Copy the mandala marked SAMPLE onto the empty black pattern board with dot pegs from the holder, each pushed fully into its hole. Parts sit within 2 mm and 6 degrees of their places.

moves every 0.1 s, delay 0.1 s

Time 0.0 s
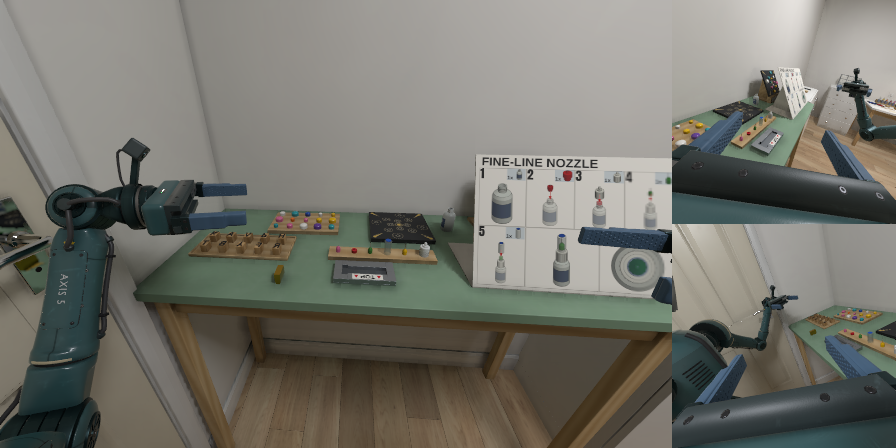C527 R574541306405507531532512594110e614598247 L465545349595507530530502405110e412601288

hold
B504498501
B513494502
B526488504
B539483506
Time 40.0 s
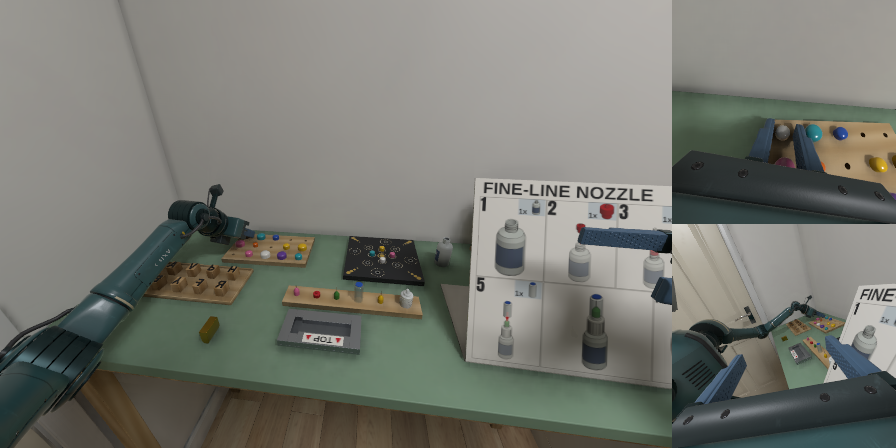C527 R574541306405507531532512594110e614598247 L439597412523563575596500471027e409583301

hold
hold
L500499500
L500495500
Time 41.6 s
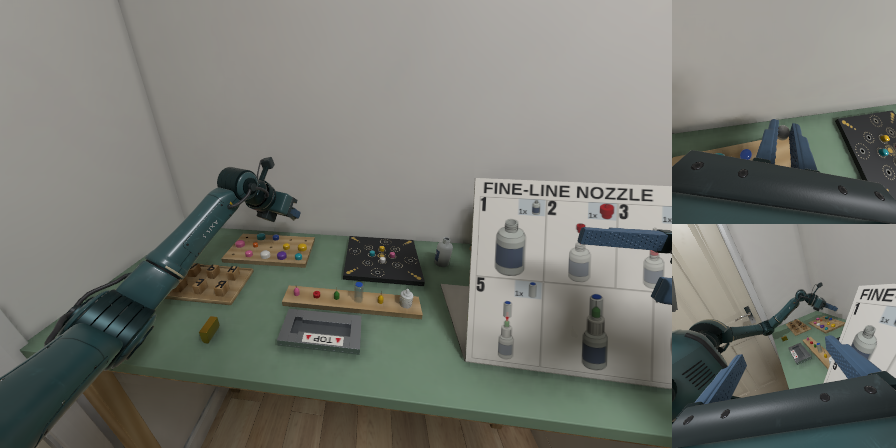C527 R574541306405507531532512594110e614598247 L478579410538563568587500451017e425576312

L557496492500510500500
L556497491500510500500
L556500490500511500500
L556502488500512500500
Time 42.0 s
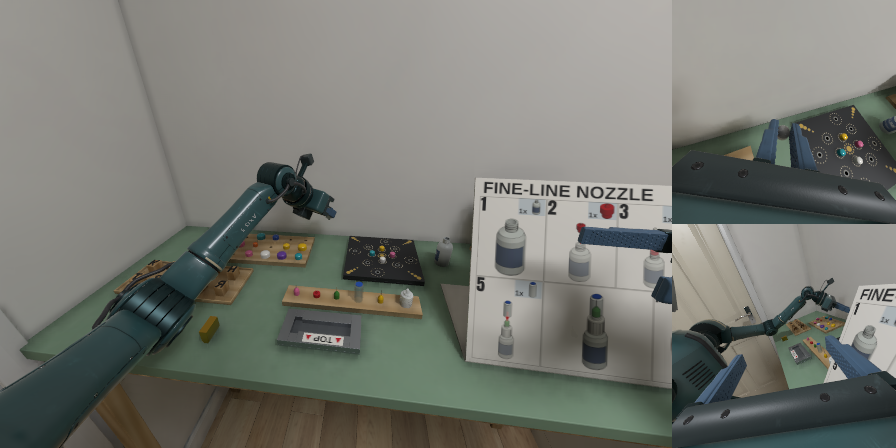C527 R574541306405507531532512594110e614598247 L503577406548563561578500438017e439574316

L555504487500512500500
L555507486500512499500
L553511485500512499500
L546516486501510500500
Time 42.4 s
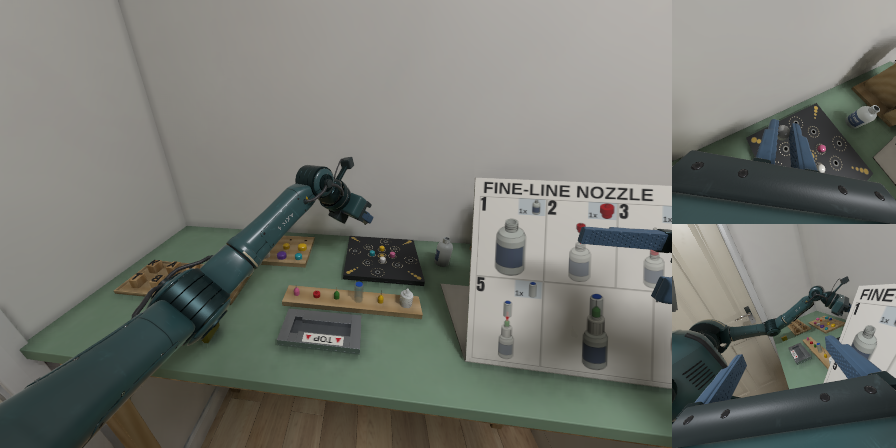C527 R574541306405507531532512594110e614598247 L527579401559563551566500425017e452571317

L537520488501509500500
L523522492500506500500
L512520495499503500500
L505513498
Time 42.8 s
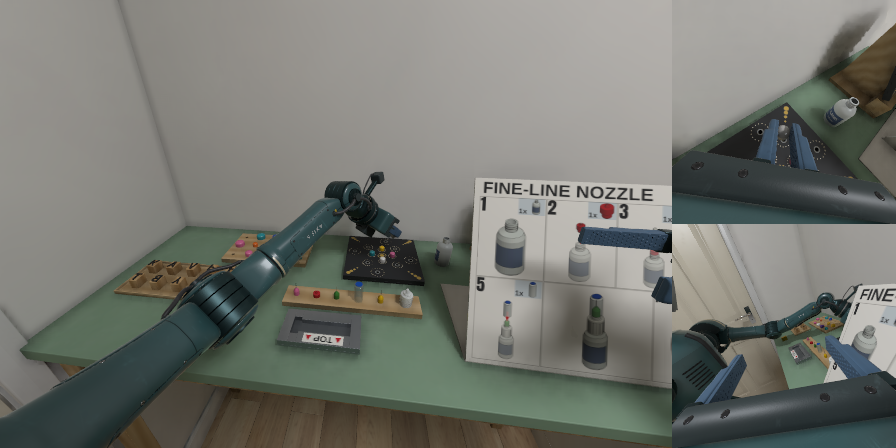C527 R574541306405507531532512594110e614598247 L544587396565563543555500417017e461572316

Le503504497
hold
hold
L500504499
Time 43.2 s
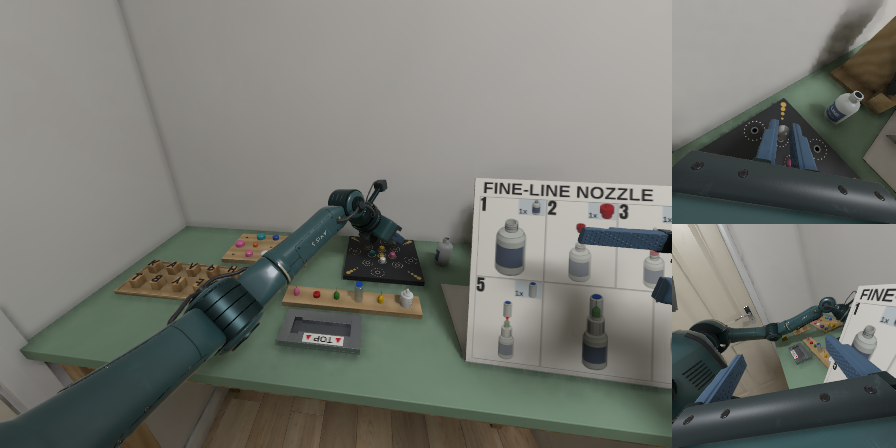C527 R574541306405507531532512594110e614598247 L545590395565563542555500416017e463573315

L499509499
L499509499
L500505500
L500504500
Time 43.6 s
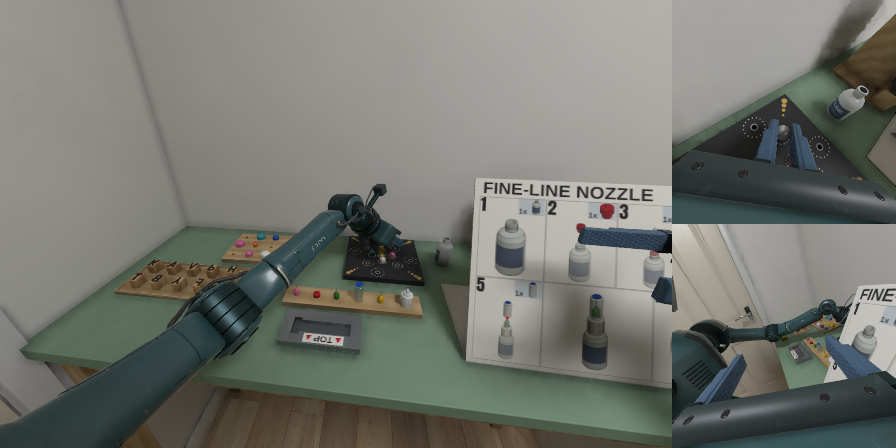C527 R574541306405507531532512594110e614598247 L545593395565563542555500416017e463575315

L500505500
hold
hold
hold
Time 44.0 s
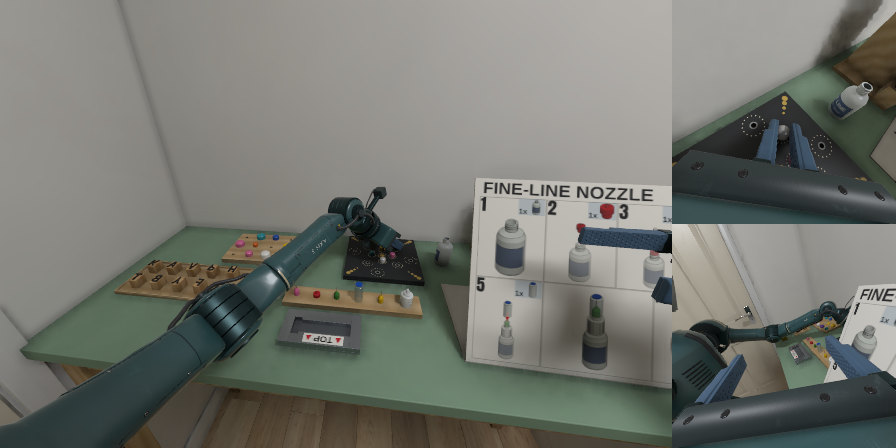C527 R574541306405507531532512594110e614598247 L545595395565563542555500416017e463575314

L500503500
L500506500
L500505500
hold
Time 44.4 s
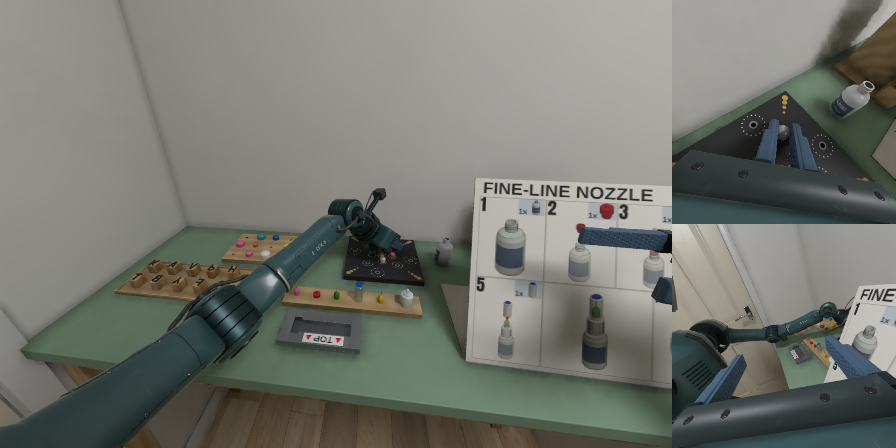C527 R574541306405507531532512594110e614598247 L545595395566562543555500416017e463576314

L500503500
L500502500500500501515
L500502500500500501508
hold
hold
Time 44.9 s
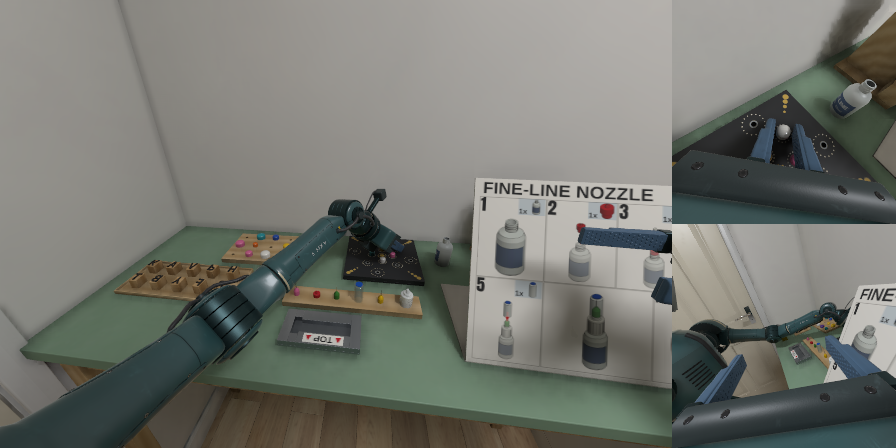C527 R574541306405507531532512594110e614598247 L545596395565563543555500416025e463576314

L500498500
L500492500
L499486500
L493485501
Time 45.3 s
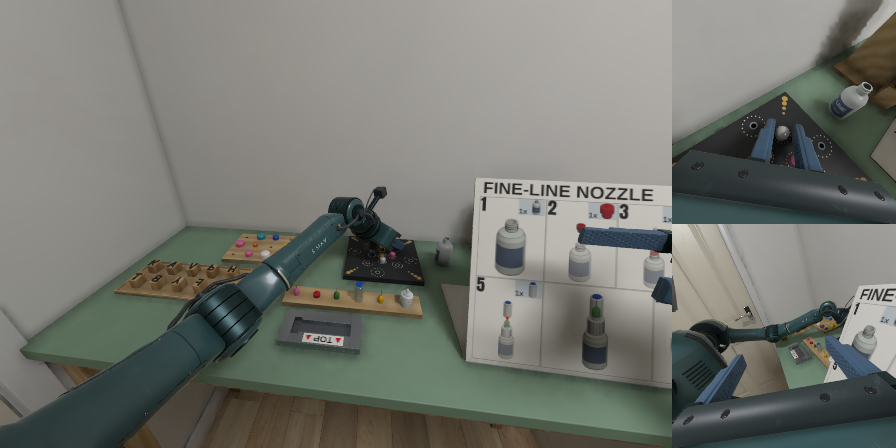C527 R574541306405507531532512594110e614598247 L545593395565563543555500416025e463575315

L486487502
L475488503499500501500
L465489504499500501505
L456490505499500502500
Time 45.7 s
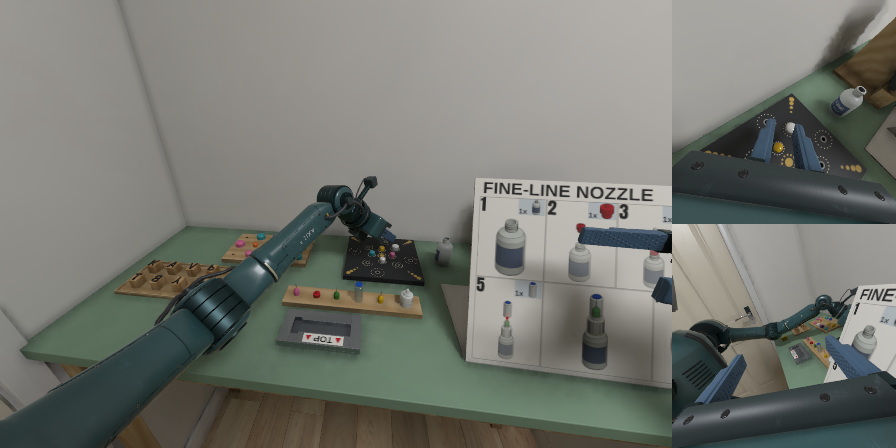C527 R574541306405507531532512594110e614598247 L537588396564564542555500416025e458574316

L451492504498500502500
L449493503498500502497e470503499
L448496501498500503500
L449497498497500503500
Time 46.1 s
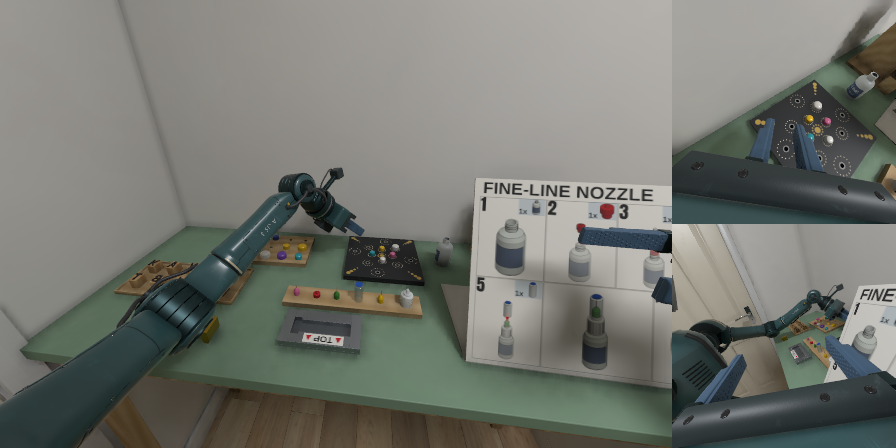C527 R574541306405507531532512594110e614598247 L515585397562567541555500416027e445575316

L448497496497500504500
L449500491497500504500
L451503486497500504500
L459508481497499505500
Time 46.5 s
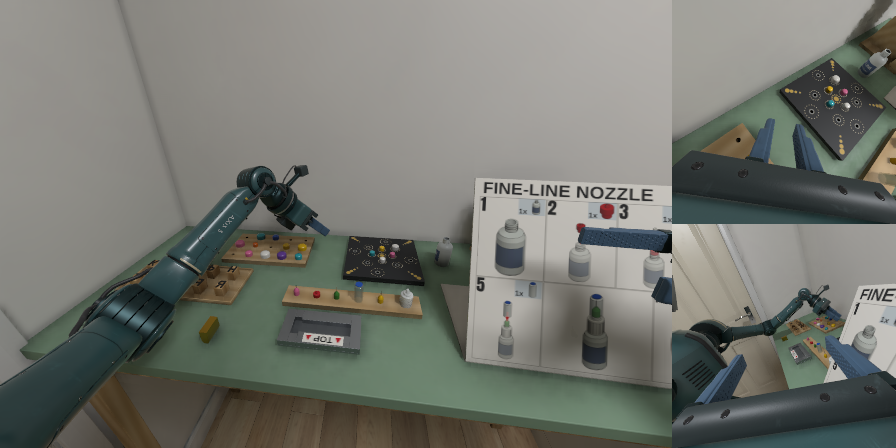C527 R574541306405507531532512594110e614598247 L493584394558572538555500417027e430575314

L470512478497499505500
L483516481498500503500e483513488
L492517488498500502500
L497512495
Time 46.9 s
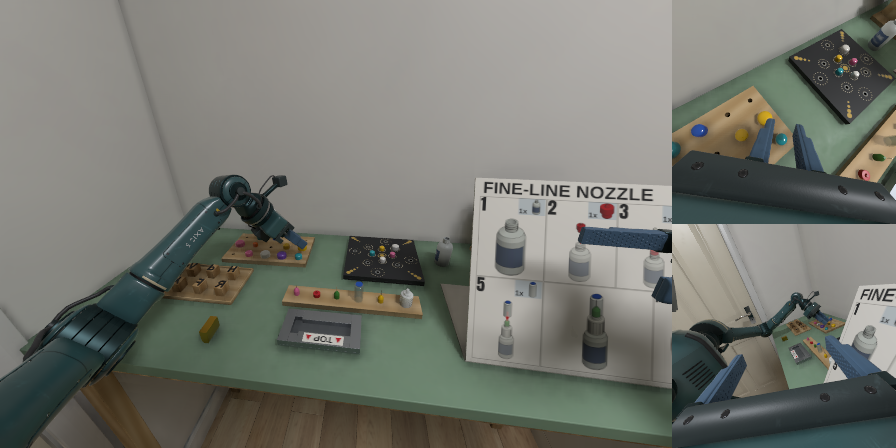C527 R574541306405507531532512594110e614598247 L481589386554576537556500417027e418579308

hold
hold
hold
L501507499
L501513499
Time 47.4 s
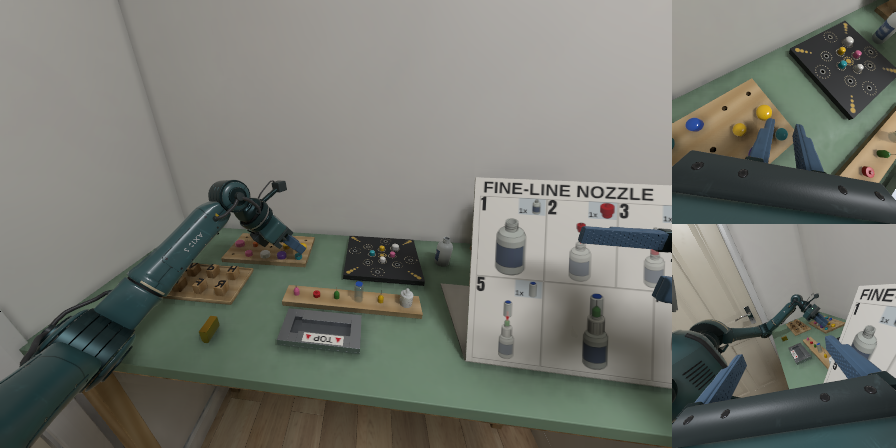C527 R574541306405507531532512594110e614598247 L481591386553577536556500417027e418581307

L500514500
L500509501
L500505500
L500502500
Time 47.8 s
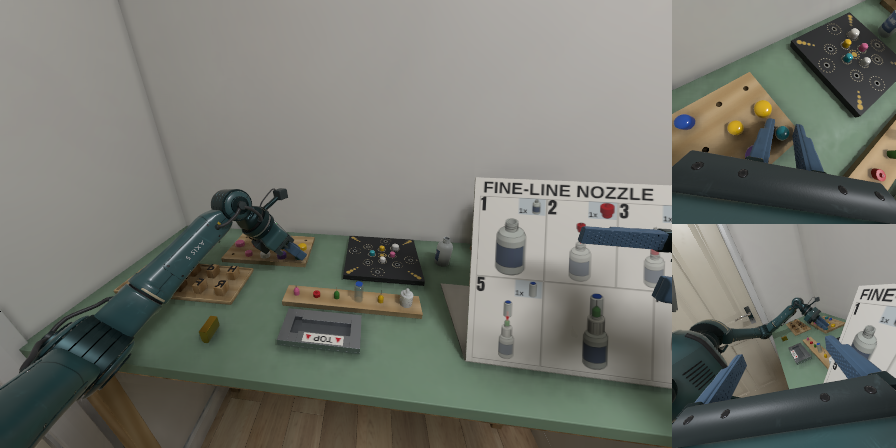C527 R574541306405507531532512594110e614598247 L481596385553577536556500417027e417583306

hold
L500499500500500500473
L500499500
hold
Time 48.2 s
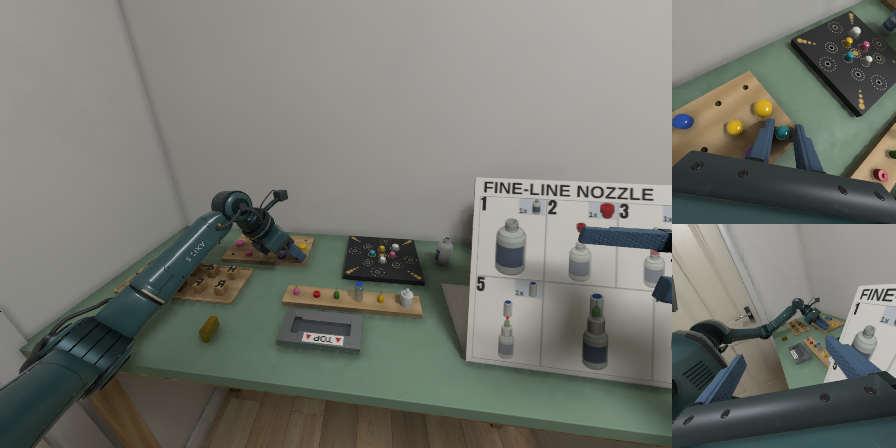C527 R574541306405507531532512594110e614598247 L481597385553577536556500417023e417583306

hold
hold
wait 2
L500495500
L501490500
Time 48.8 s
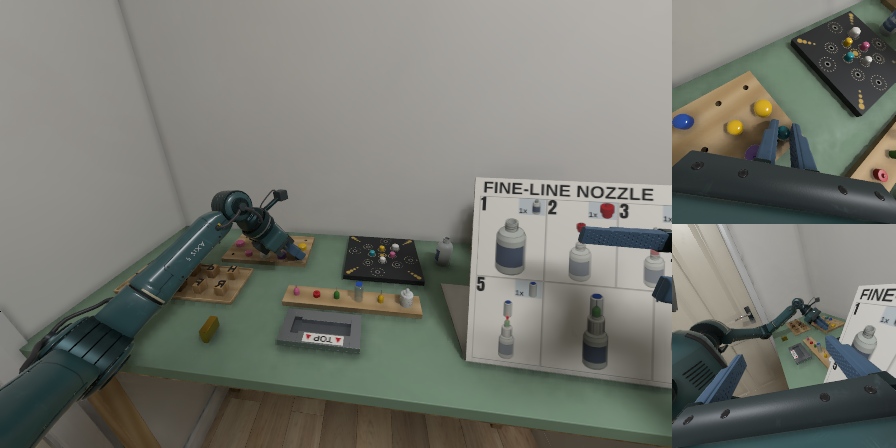C527 R574541306405507531532512594110e614598247 L481597385553577536556500417017e417583306

L507487503
L516487506500499500500
L527489510500497500500
L535490514501496500500
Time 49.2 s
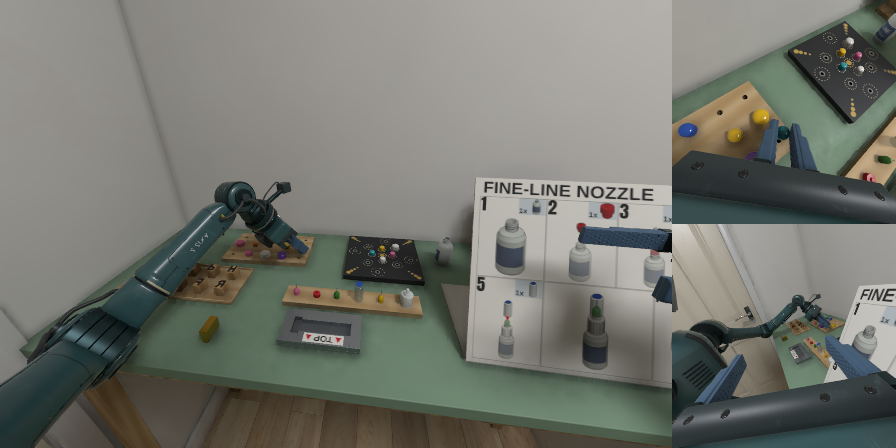C527 R574541306405507531532512594110e615598247 L484592387553577536556500417017e420580308

L543491517501496500500
L548492518500495500500
L552493517500493500500
L552494515501492500500
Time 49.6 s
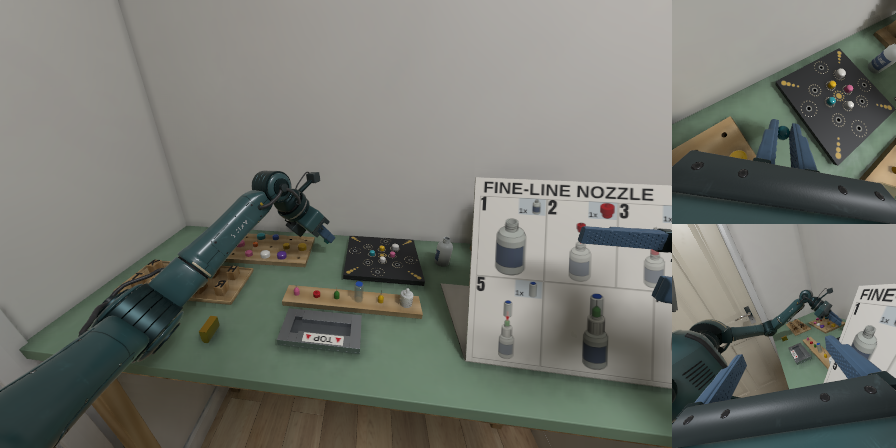C527 R574541306405507531532512594110e615598247 L502588394550577539561500421017e435575315

L547497511501491500500e544488505
L541501507501490500500
L528508501500491500500
L515512497500494500500
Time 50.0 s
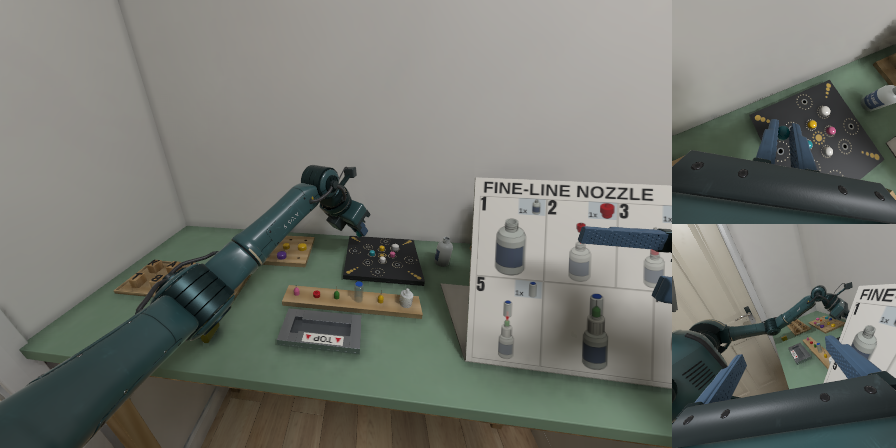C527 R574541306405507531532512594110e614598247 L523587399545577546571500430017e454569318

L505510497500497499500
L502504499
hold
hold
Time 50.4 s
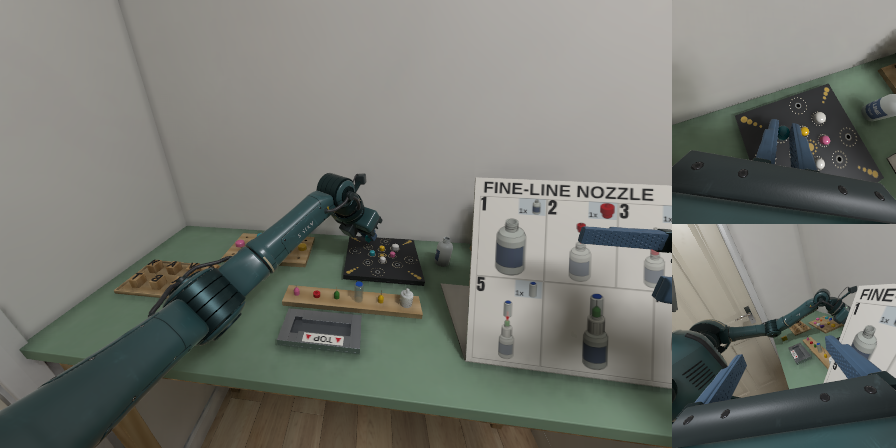C527 R574541306405507531532512594110e614598247 L527590398543576548575500434017e456571317

L500506500
L500511500
L500511500
L500506500
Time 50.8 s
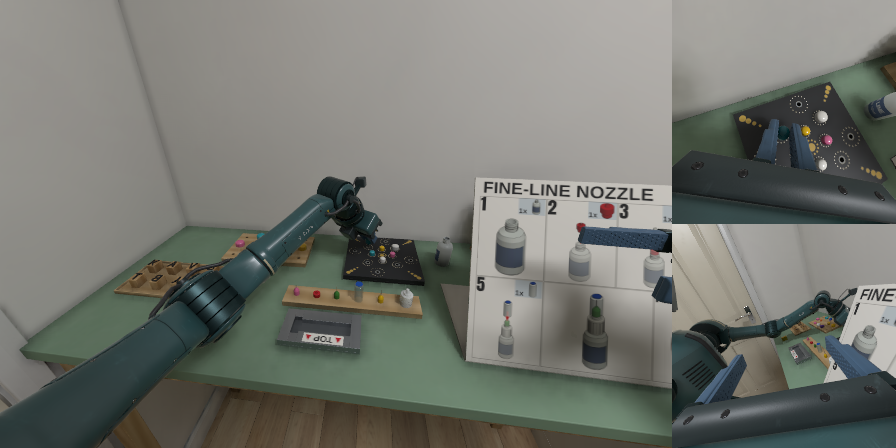C527 R574541306405507531532512594110e614598247 L527593398543577548575500434017e456572317

L500504500
L500504501
L500503501
hold
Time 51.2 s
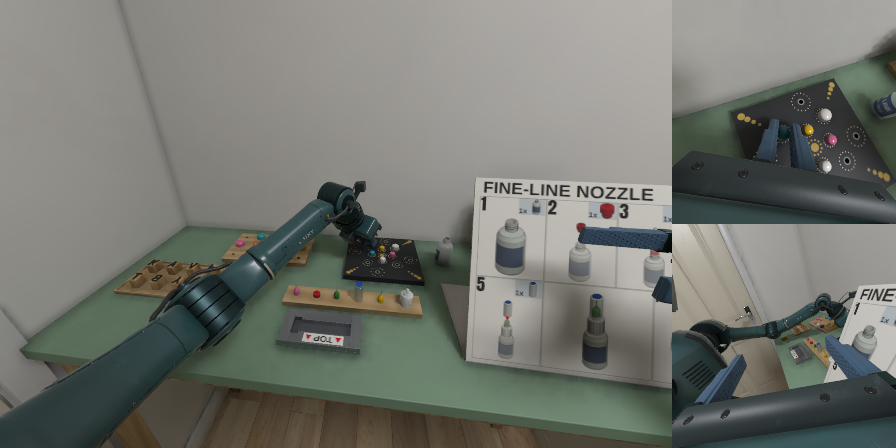C527 R574541306405507531532512594110e614598247 L527595398543577548575500434017e456573317

hold
L500503500
L500506500
L500506500
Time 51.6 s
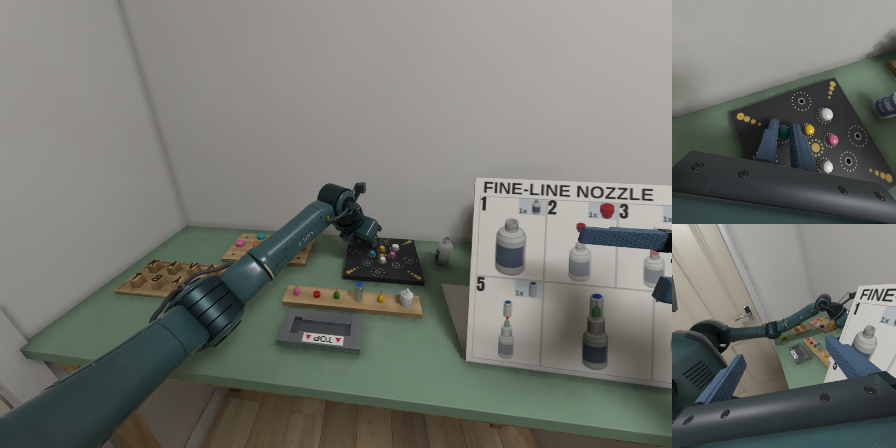C527 R574541306405507531532512594110e614598247 L527596398543576548575500434017e456573316

hold
L500504500
L500503500499500501515
L500502500499500501508
hold
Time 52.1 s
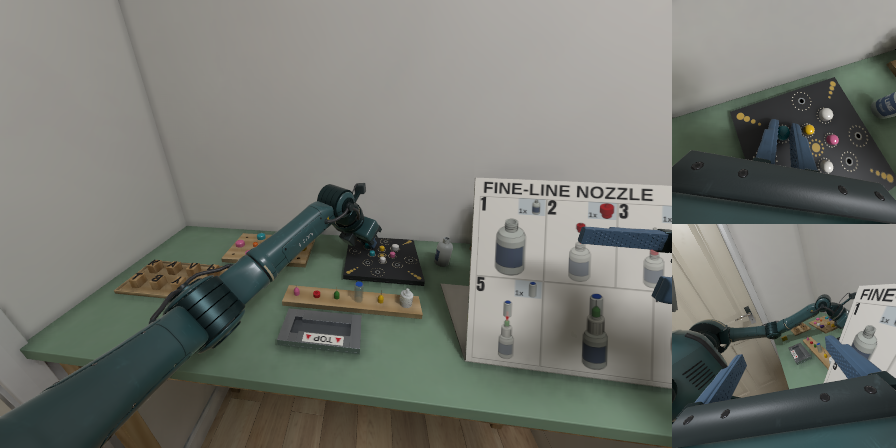C527 R574541306405507531532512594110e614598247 L527596398543577548575500434021e456573316

hold
L500499500
L500494500
L500486500
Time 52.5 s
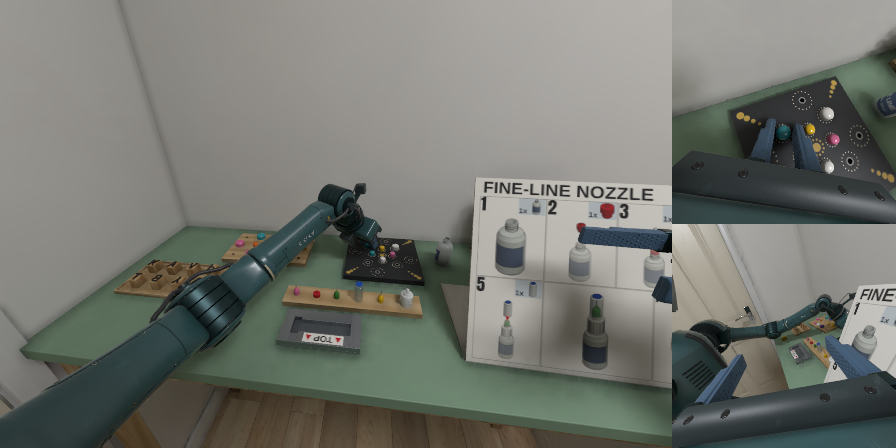C527 R574541306405507531532512594110e614598247 L527596398542577548575500434025e456573316

L496481502500499500500
L490481505500498500500
L479482509500497500500
L468483511500496500505
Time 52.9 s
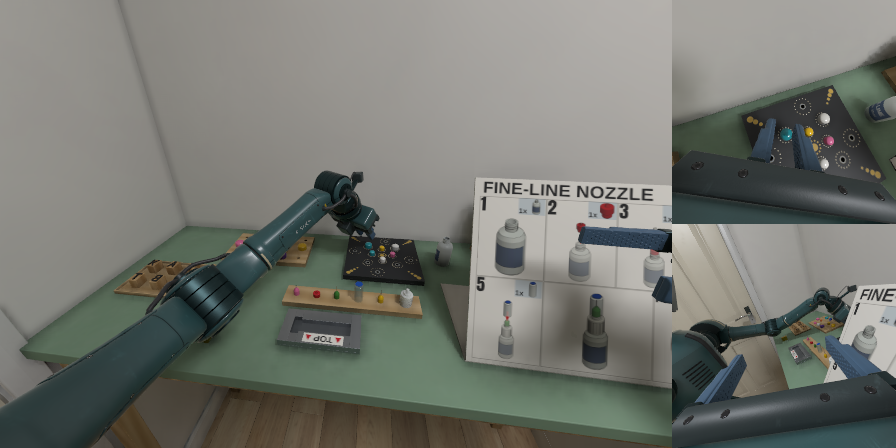C527 R574541306405507531532512594110e614598247 L524588399541577549576500435025e455569318

L456486510500494500500
L449491508500493500500e471505499
L446495503499494500500
L446497499499494500500
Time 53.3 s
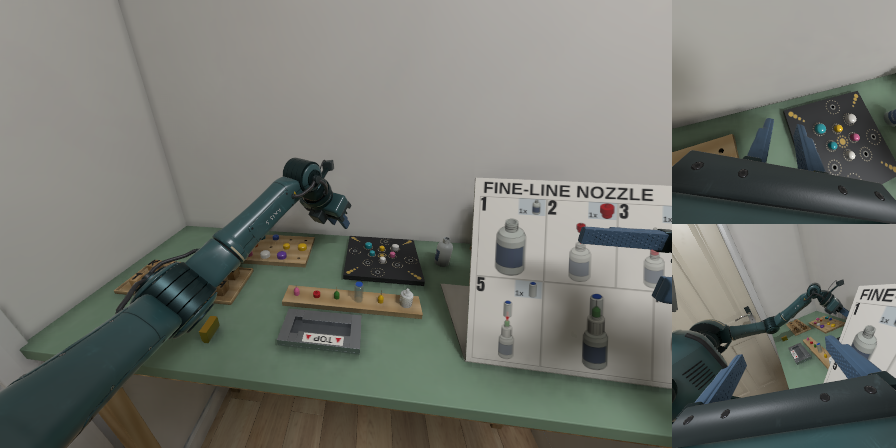C527 R574541306405507531532512594110e614598247 L504583403537577552582500443030e445569318

L446499495500494500500
L447501491500495500503
L447503489500495501500
L447504487499495500495
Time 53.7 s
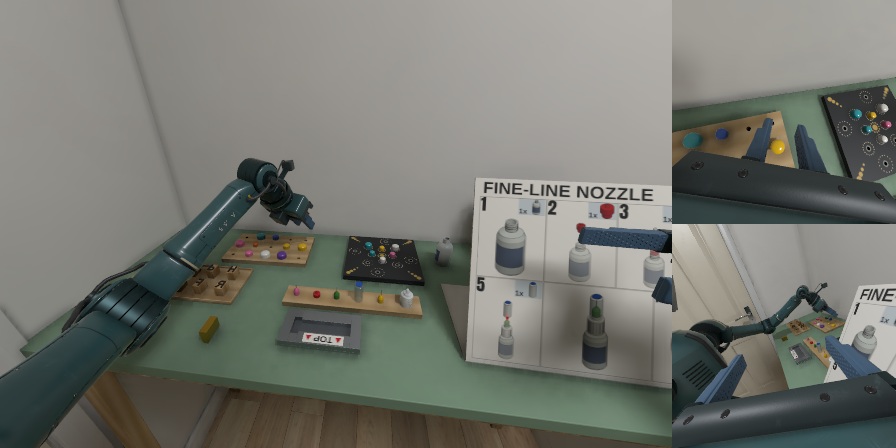C527 R574541306405507531532512594110e614598247 L481583400532577555586500450033e428573314

L448506485499496500500e464511481
L450508484499496500500
L455510485500496500500
L462511486500497500500
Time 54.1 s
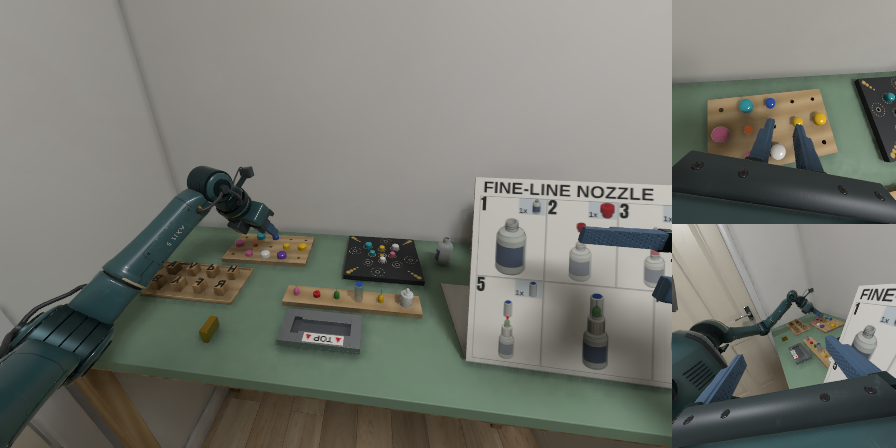C527 R574541306405507531532512594110e614598247 L458585394528577557590500456027e412577306

L472514489
L483514494499499501500
L492509497
hold
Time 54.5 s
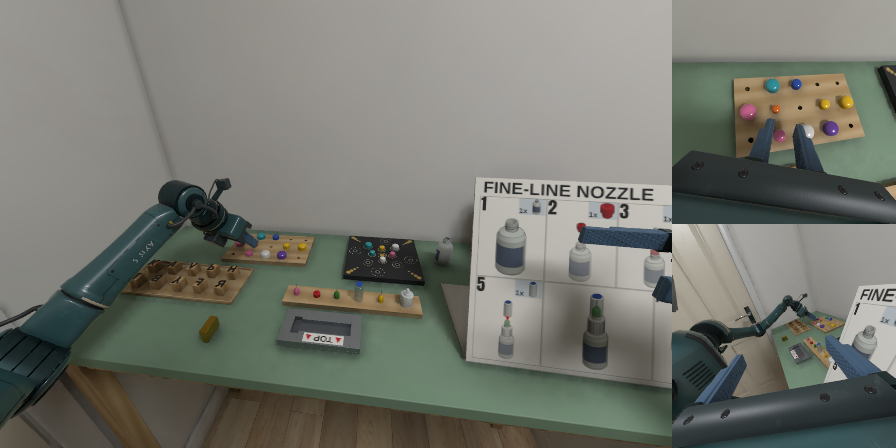C527 R574541306405507531532512594110e615598247 L448591390526578557591500458027e402579298

L500500500
hold
L500502500
L500507500
L500513500
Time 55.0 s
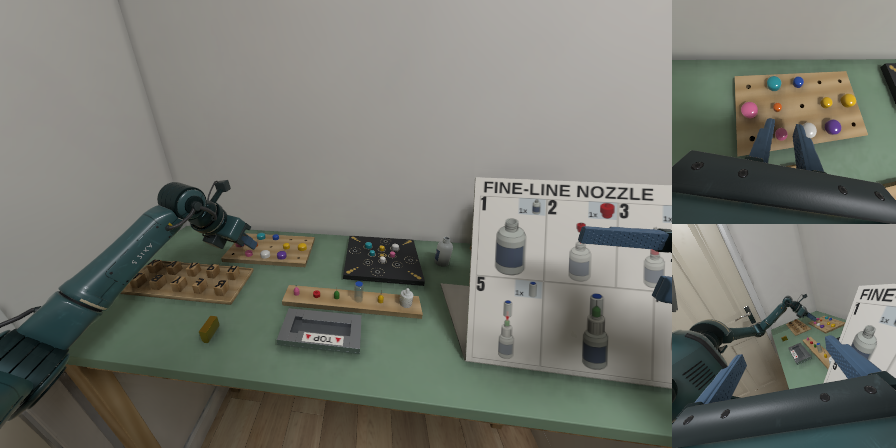C527 R574541306405507531532512594110e614598247 L447592389526578557591500458027e402580297

L500513500
L500509500
L500504500
hold
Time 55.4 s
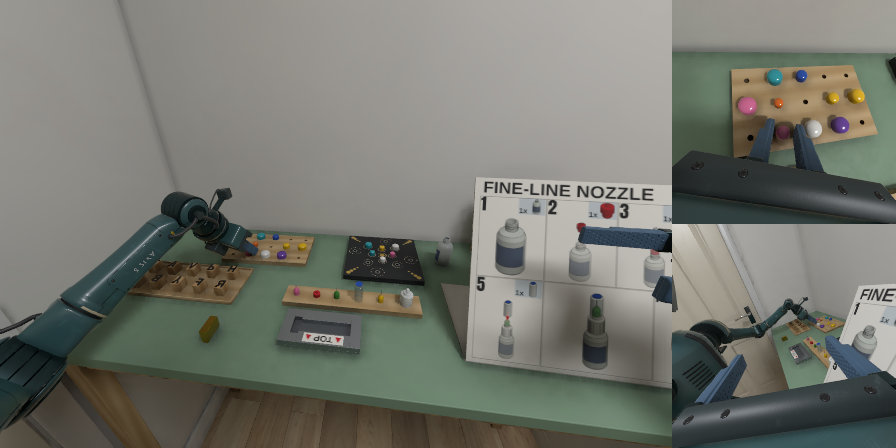C527 R574541306405507531532512594110e614598247 L447596389526578557591500458027e402581296

hold
L500500500501500500473
hold
hold
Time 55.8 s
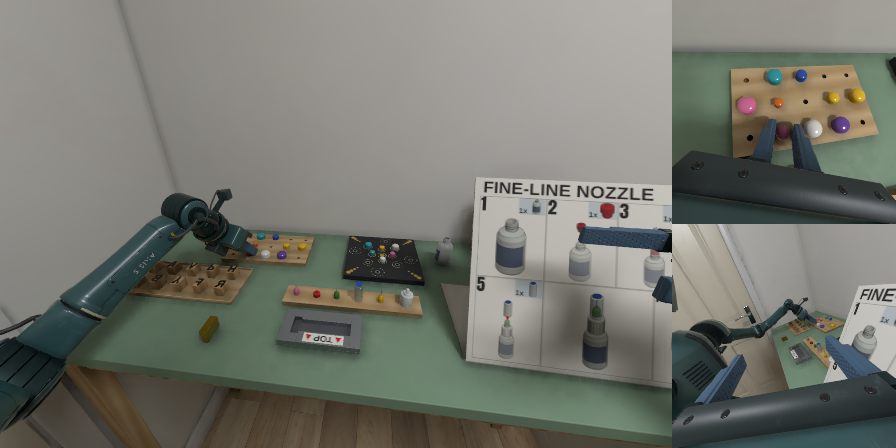C527 R574541306405507531532512594110e614598247 L448597389526577557591500458019e402582296

hold
L500499500
L500495500
L501490499
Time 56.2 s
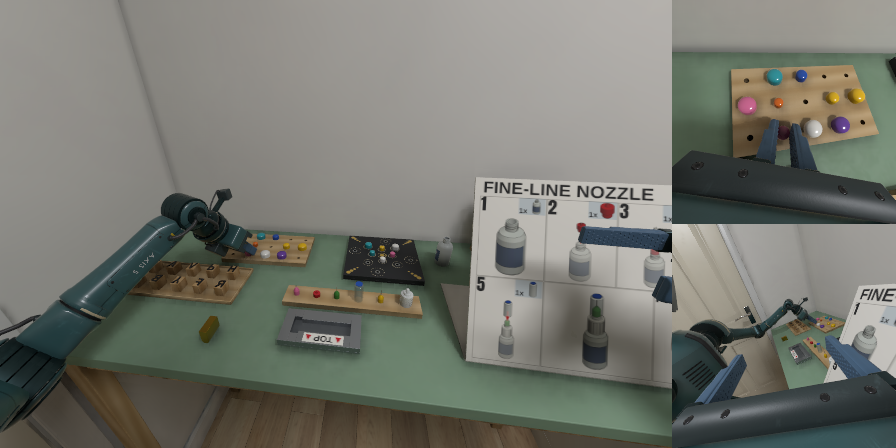C527 R574541306405507531532512594110e615598247 L447596389526577558591500458017e401582296

L503485497500502500500
L507482494500504500500
L515483490499508500500
L522485487499512500500
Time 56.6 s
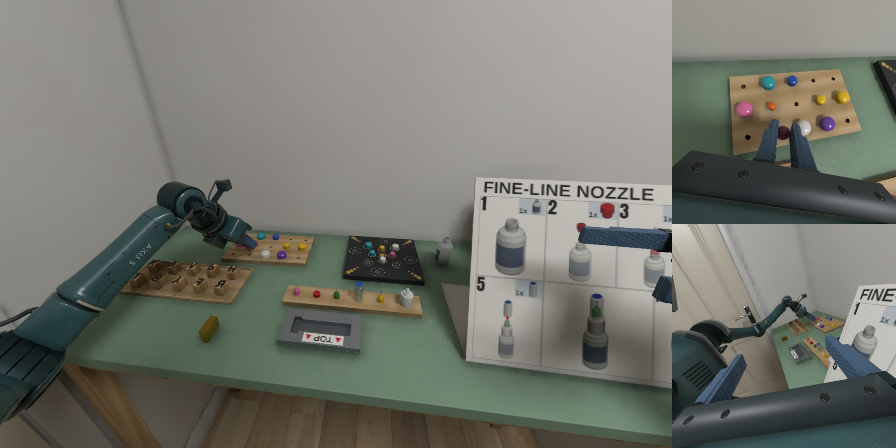C527 R574541306405507531532512594110e615598247 L450590388529578556589501454017e401580297

L529488485500515500500
L534490484500517500500
L538492485500517499500
L540494487500517499500
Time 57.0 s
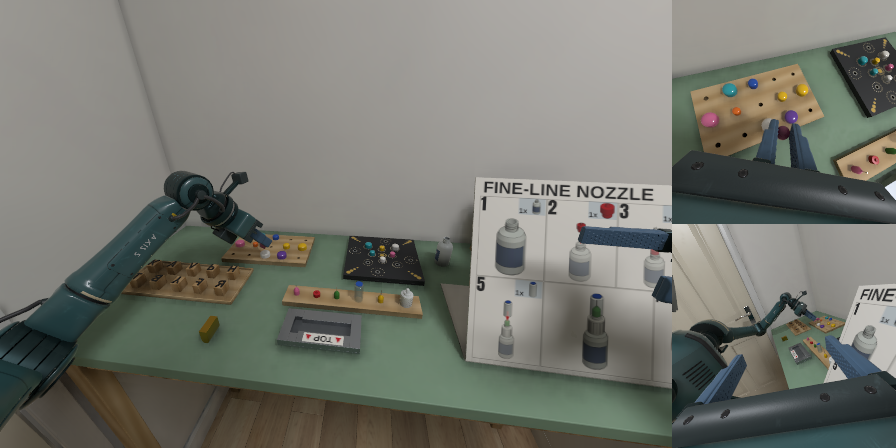C527 R574541306405507531532512594110e615598247 L463584381541578548576500435017e404578300

L543496490500518500500e523502514
L545497492499518500500
L548499495500517500500
L550500497500516500500
